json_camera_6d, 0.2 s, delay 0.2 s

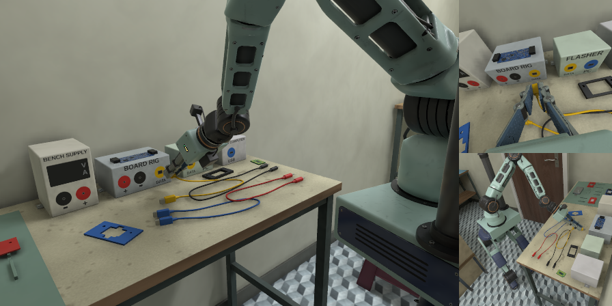R -148 46 846, -55 45 70, 68 -25 69, 15. Camera 340, -4 -96 -28
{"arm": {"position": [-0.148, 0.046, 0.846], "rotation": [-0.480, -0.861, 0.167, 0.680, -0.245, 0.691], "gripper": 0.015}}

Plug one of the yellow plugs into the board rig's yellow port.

{"arm": {"position": [-0.151, 0.057, 0.858], "rotation": [-0.432, -0.879, 0.204, 0.757, -0.230, 0.612], "gripper": 0.008}}
